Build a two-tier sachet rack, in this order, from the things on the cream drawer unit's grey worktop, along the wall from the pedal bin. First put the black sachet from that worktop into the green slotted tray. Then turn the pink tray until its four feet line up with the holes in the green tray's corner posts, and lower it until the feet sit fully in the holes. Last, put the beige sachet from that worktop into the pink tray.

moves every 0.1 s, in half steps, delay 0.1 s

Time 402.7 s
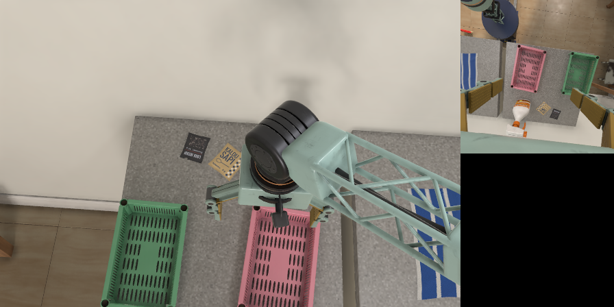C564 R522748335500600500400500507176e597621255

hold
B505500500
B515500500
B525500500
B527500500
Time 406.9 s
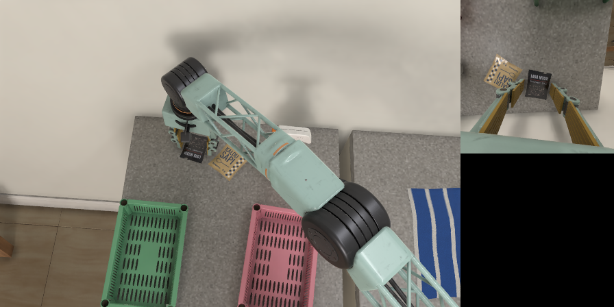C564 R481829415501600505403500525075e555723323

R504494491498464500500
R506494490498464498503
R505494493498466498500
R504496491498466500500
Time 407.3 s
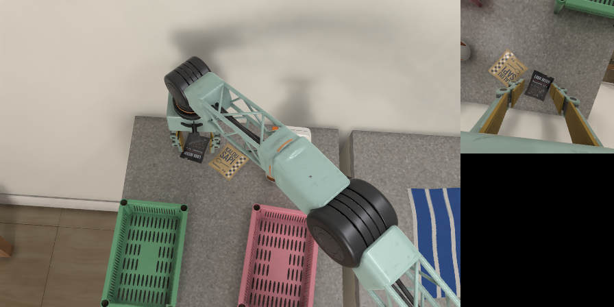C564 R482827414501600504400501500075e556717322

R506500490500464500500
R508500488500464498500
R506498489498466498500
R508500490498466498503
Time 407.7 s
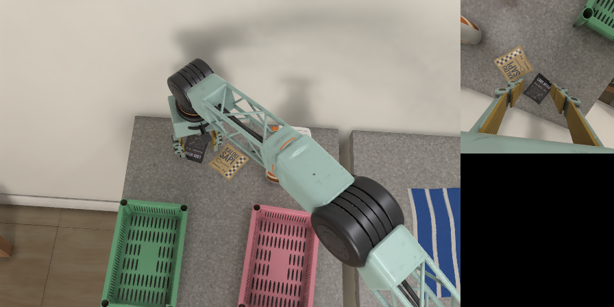C564 R483826412500600504404501473078e557712321

R509500496498464500500
R508500500498464500500
R508500507498466498500
R504500509498466498500
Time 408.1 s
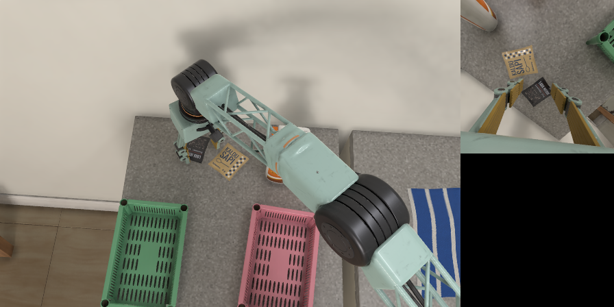C564 R485826410499600503414501448081e559710321

R504500511500464498500
R504502511500464500503
R503502512498466500500
R503504512498466498500
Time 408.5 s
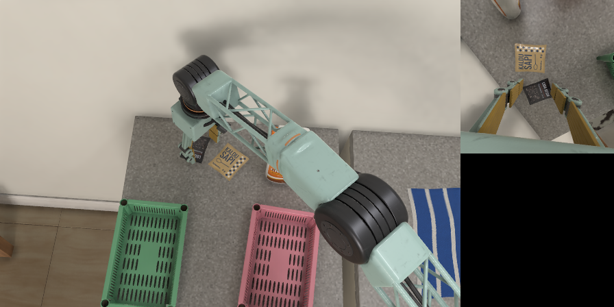C564 R486826413499600502432501427081e559713322

R502504510500464498500
R502506510500464500500
R502508510498466500500
R502512508498468500500
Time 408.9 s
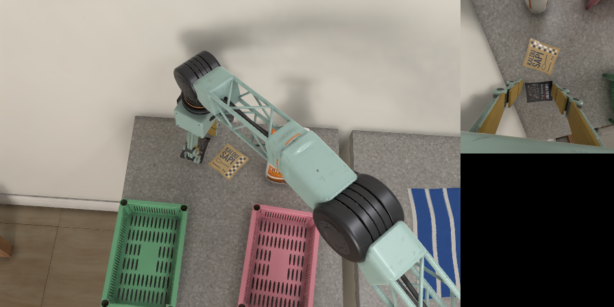C564 R487827415500600501454501411084e559718324

R499514506500476500500
R501516504500486500500
R501514504500494500500
R500506502
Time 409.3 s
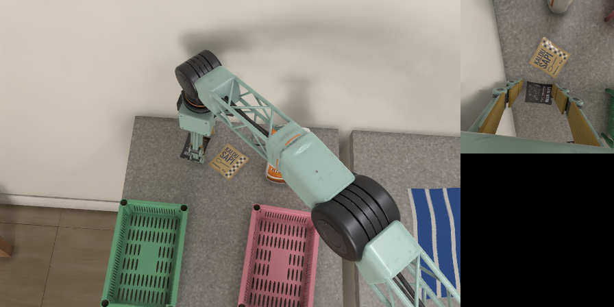C564 R487830416500600500472500404084e559723326

hold
hold
hold
R492486493500500500515
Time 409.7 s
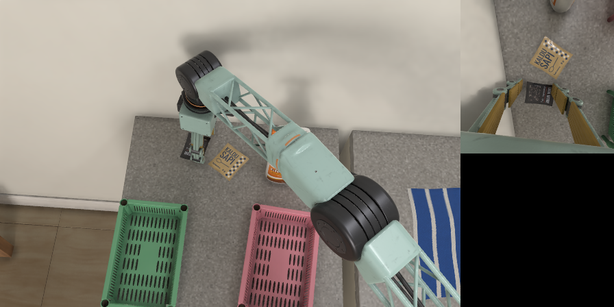C564 R487831417500600500472500404084e559724326

R487476488500502500500
R485492489
R490520494502502498500
R495528497
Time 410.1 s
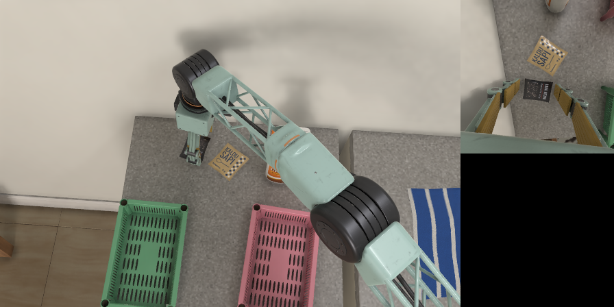C564 R485828415500600500471500404099e558723325

R498510498
hold
hold
hold
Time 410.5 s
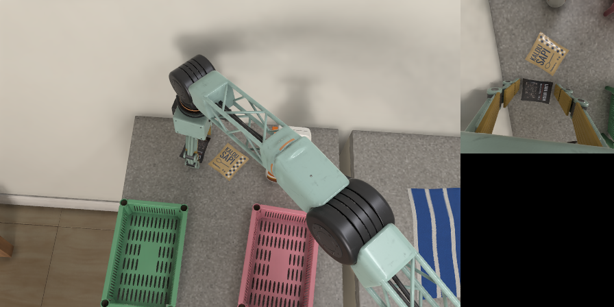C564 R484831415501600500471500404099e557724325

hold
R500500500500500500460
R500500500500500500460
R500500500500500500460
R500500500500500500460
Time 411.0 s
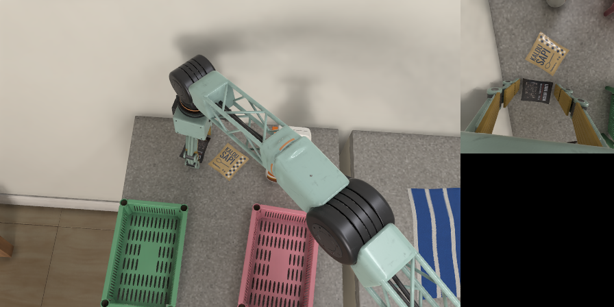C564 R484831415500600500471500404097e557724325

R502502500500500500460
R502504500500500500490
R502504502500500500490
R500504502500500500490
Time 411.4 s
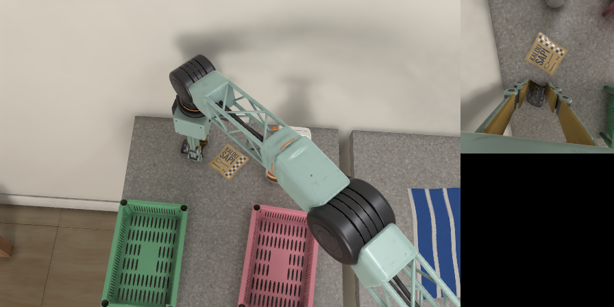C564 R484831414500600500471500404048e558723325

R500504500500500500490
R498504498500500500490
R500504498500500500490
R500504498500500500490
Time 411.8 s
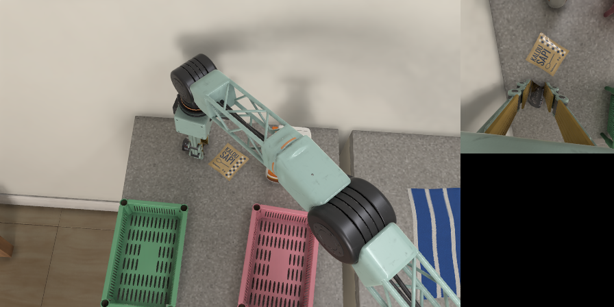C564 R484831415500600500471500404041e558723325

R500504500500500500490
R500504502500500500490
R500504500500500500490
R500502500500500500490
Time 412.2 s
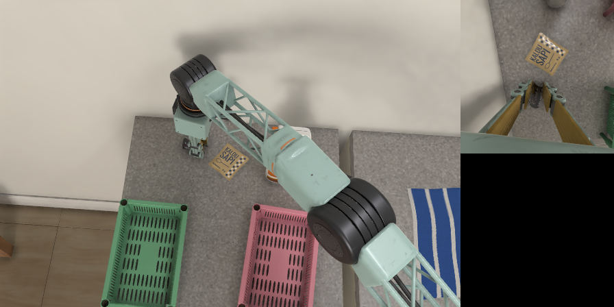C564 R484831414500600500471500404025e558724325

R498502500500500500490
R498502500500500500490
R500502500500500500492
R500500500500500500495
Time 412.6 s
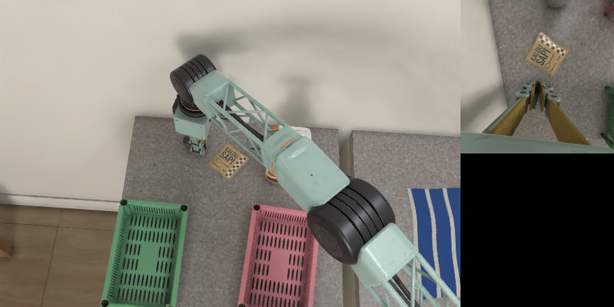C564 R484831415500600500471500404011e558724325

R500500500500500500495
hold
hold
hold
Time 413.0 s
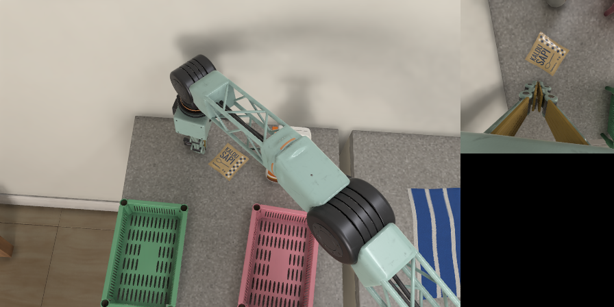C564 R484831414500600500471500404002e558724325

hold
hold
hold
hold
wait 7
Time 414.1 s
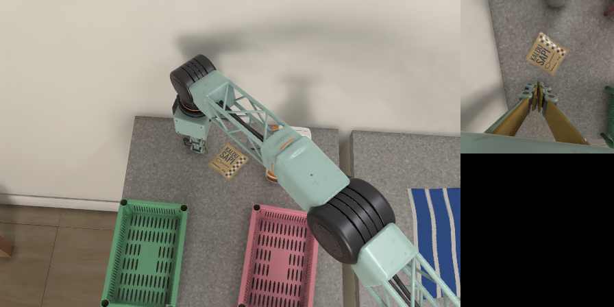C564 R484831415500600500471500404002e558724325

hold
hold
hold
hold
hold
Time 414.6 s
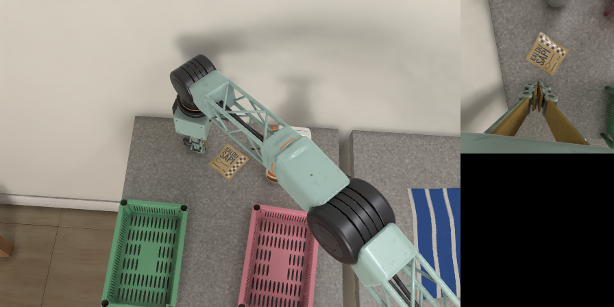C564 R484831415500600500471500404002e558724325

hold
hold
hold
hold
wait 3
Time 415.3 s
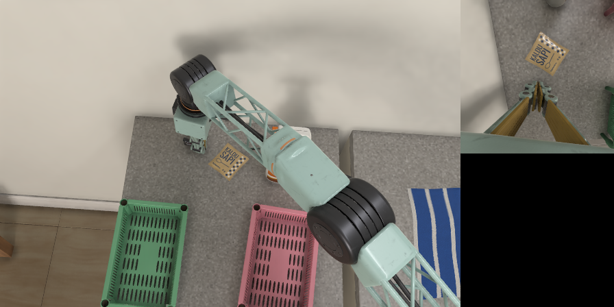C564 R484831415500600500471500404002e558724325

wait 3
R500488500
R500464498
R495436485500506500500
R486420464500514500500
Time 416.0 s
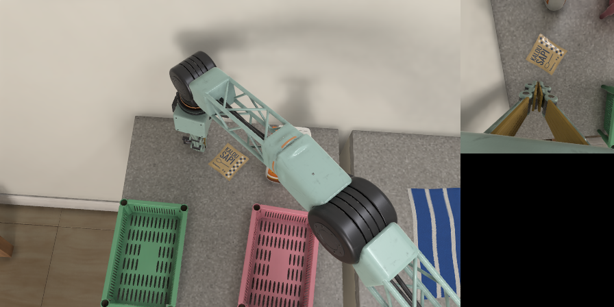C564 R484824413500600500469500405002e558719323

R475426442500520500500
R468444419500522498500
R463468404500522498500
R460482398498522498500
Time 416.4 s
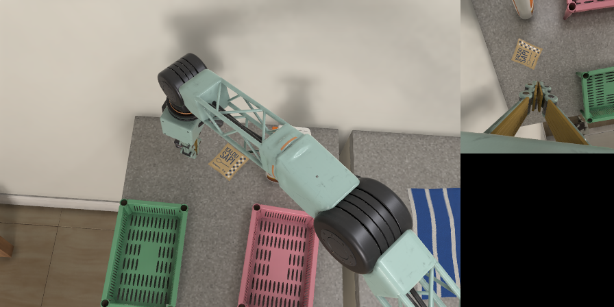C564 R478812400499600501456500410002e557703316

R459490396498522498500
R460498398498522498500
R459498396498522498500
R458496399498522500500
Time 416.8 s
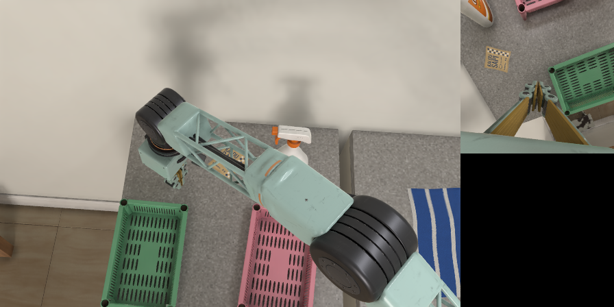C564 R470811377500600501442501419002e552688303

R460500398496522501500
R462500398496522499500
R460500398498522498500
R457500397498522500500
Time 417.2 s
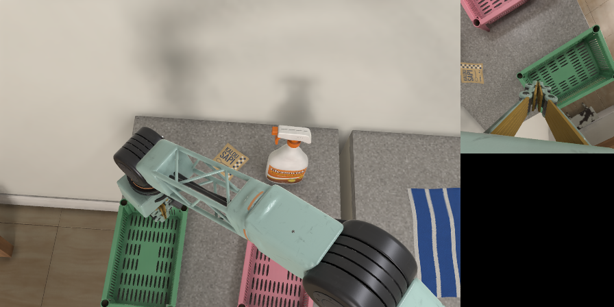C564 R461811355500600501428501430002e547679290

R464502408498518500500
R472506426496514501500
R479506451496510501500
R491506479
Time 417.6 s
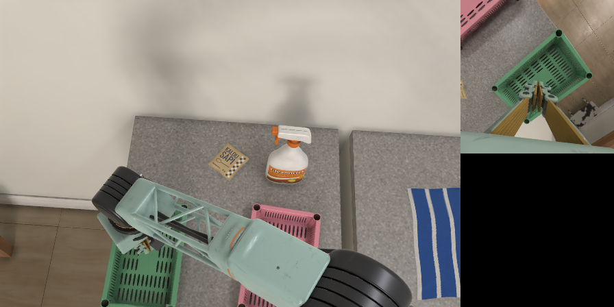C564 R453812336500600501419501441002e542674277

hold
hold
R500500500
hold
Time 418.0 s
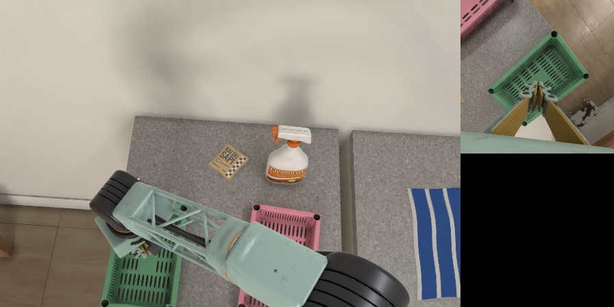C564 R453812335500600500419500441002e541674278

hold
R502520500
R502540500
R500558500
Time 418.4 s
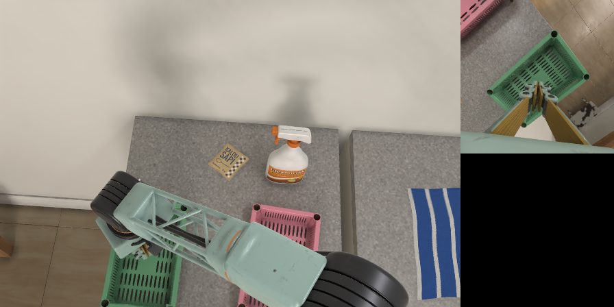C564 R453815335500600500419500441002e541675278

R498560500
R500550500
R500534500502500500540
R500512500502500500540
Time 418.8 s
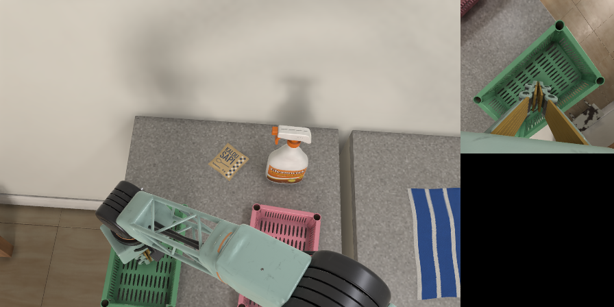C564 R453827335500600500419500441002e538681280

R500504498500500500540
R500500500500500502540
R500498500500500502540
R500500500500500500540
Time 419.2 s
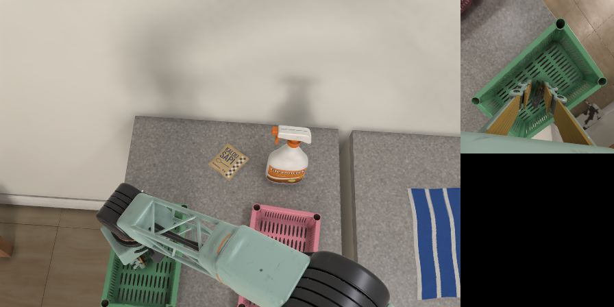C564 R453827335500600500419500441048e538682280

R500502500500500500530
hold
hold
hold
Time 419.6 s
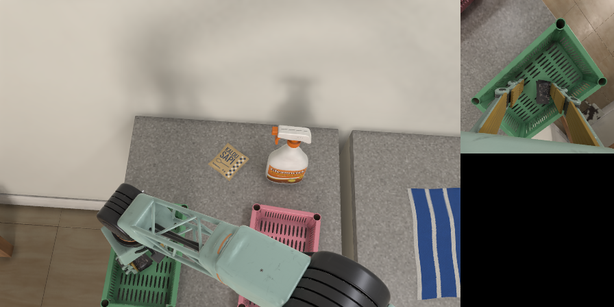C564 R453828335500600500419500441077e538682280

hold
hold
R500476500
R504450499500502500500
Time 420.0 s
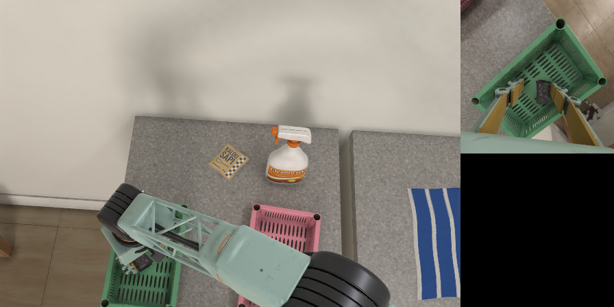C564 R453827335500600500419500441077e538682280

R520426498498508502500
R540426497498516502495
R569446497499520504500
R595472494497522505490
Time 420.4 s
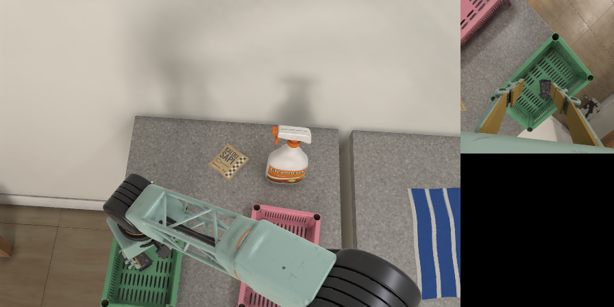C564 R461812334497600501414497449075e547666277

R609492493497522505500
R607496491497522503495
R609498491497522503500
R609498493497522503495
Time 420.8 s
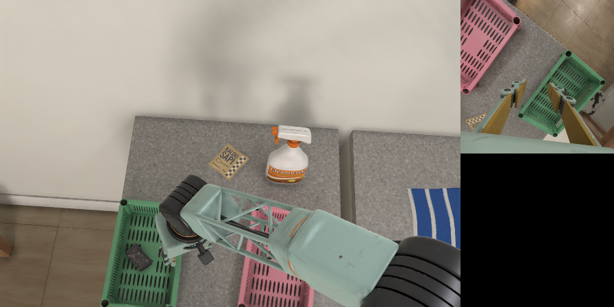C564 R482811333492600500408493463063e559654277

R609498493496522501500
R607500491496522501495
R609502493496522501500
R609498493496522501495
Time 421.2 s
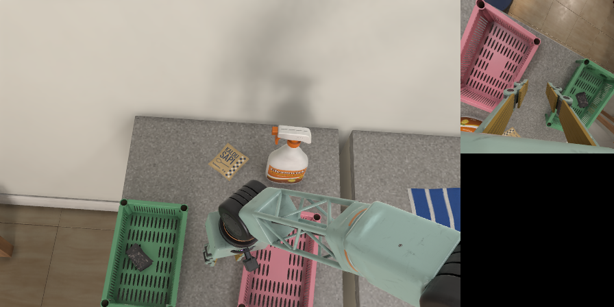C564 R505811331488599501403488479053e573641277

R607498493497520503500
R607500491497520503495
R609500491496522501500
R607500491496522501495
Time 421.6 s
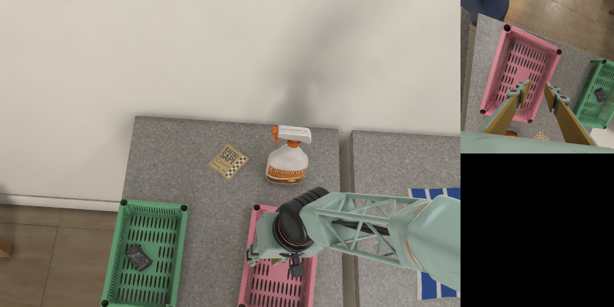C564 R529811330483599502402483495043e588632277

R607500491496520501500
R605502492496520501500
R587504494496518501500
R564506494498514500500
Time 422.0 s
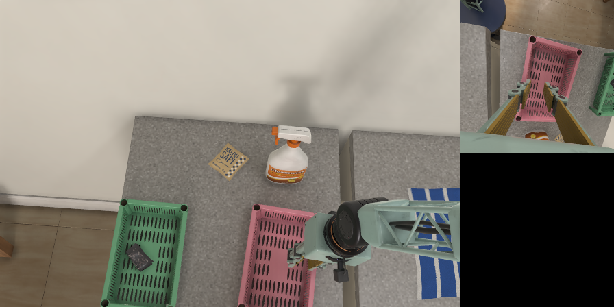C564 R554811328479598503403479513038e604625278

R536508496
R512506499
hold
hold
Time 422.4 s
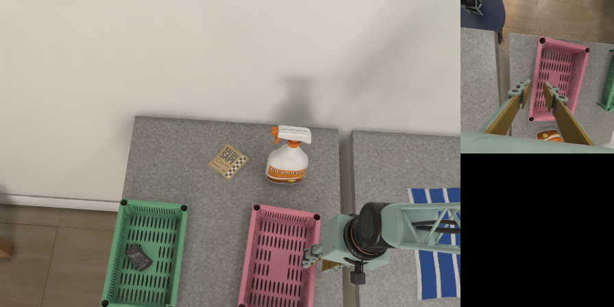C564 R559812328479598504404479516038e607625279

R500500500
hold
R500504500
R500522500
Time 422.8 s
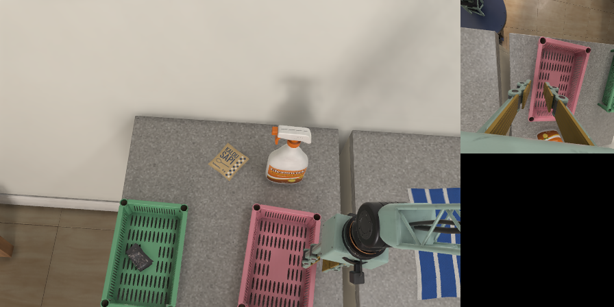C564 R559812328480598503403480516038e606625279

R500540500
R500542500
R500532500
R502516498
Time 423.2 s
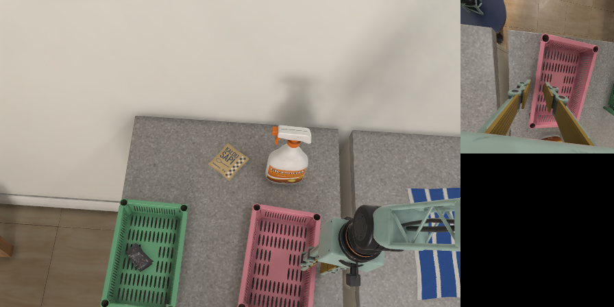C564 R559819328480598503403480516038e603629283

R500506500
R500498500
R500500500500500500462
R500500500
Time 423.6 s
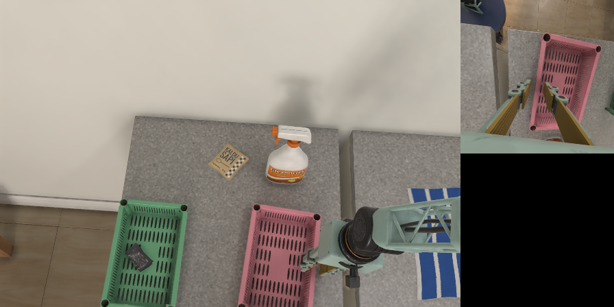C564 R559821327480598503403480516038e602630285

hold
hold
hold
hold
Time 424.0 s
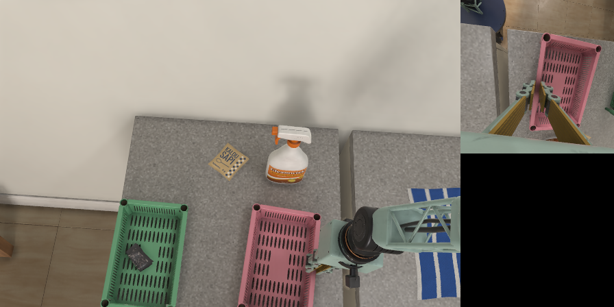C564 R559821327480598503403480516012e602630285

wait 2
R498478500
R494456499
R475438499
R448434505500498500500
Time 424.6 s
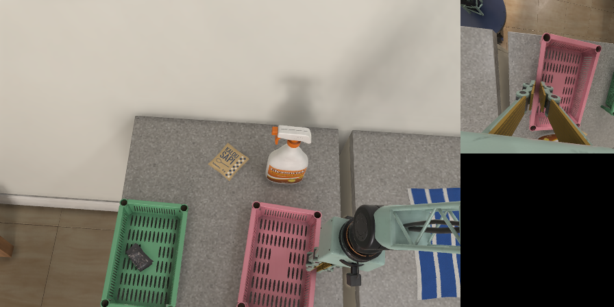C564 R558814327480598504403480516012e604627282

R425446504
R409464507500496502500
R399482507501496504500
R395490506501496504500
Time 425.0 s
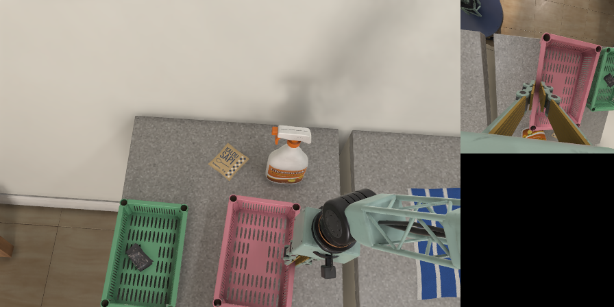C564 R538804329482598503403482513012e598625273

R395496506501496504500
R397500506499496506500
R397500506499496506500
R401502507501496506500
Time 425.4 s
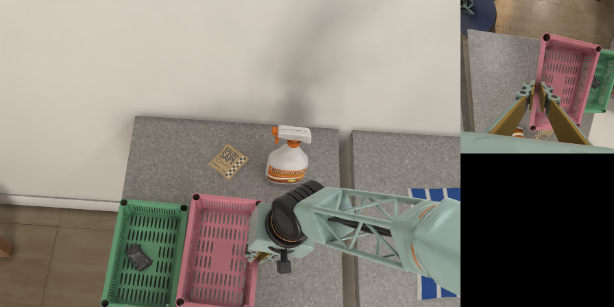C564 R519803330482598502402482511012e589630274

R417500506
R437500503501498506500
R464500502
R486502501
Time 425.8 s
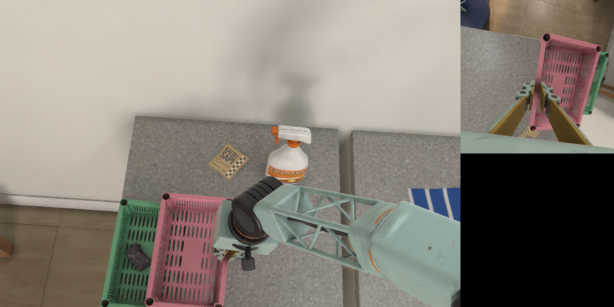C564 R502803331482598502402482509012e579636274

hold
R500498500501500504500
hold
hold
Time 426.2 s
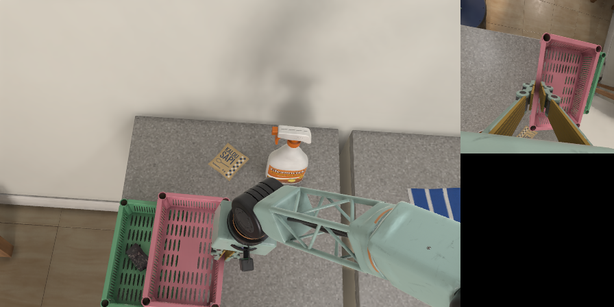C564 R501804331480598502402480509012e579636274

R482500502
R462500502
R441500502
R429500505
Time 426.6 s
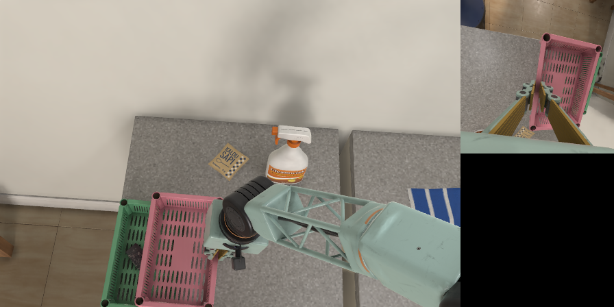C564 R494803332481598501402481509012e575639274

R424502506
R426502506
R439502503
R455502501
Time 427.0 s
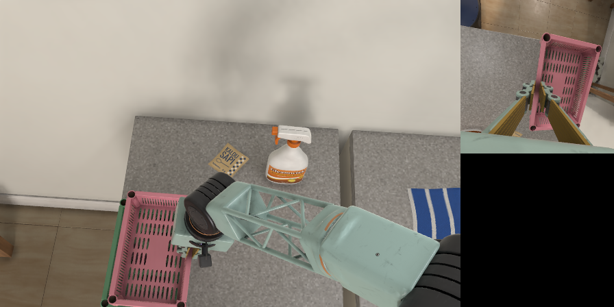C564 R480804333482598501402482509012e568645275

R472506502
R484510501
R494510501
R498514500
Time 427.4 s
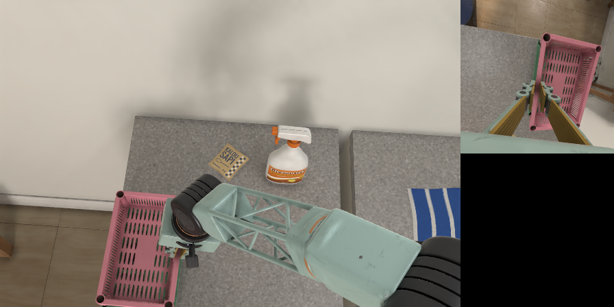C564 R474806333481598502402481509012e564648275

R500520500
R502526500
R502528500
R500528500
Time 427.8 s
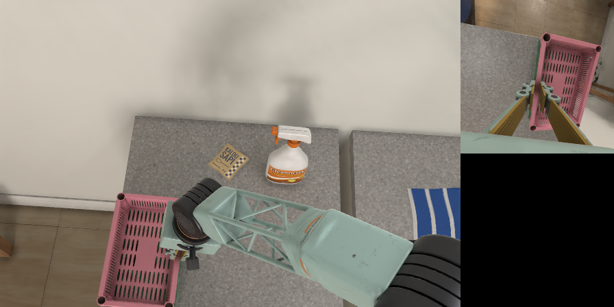C564 R475810333480598502402480509012e562650276

R500518500
hold
hold
hold
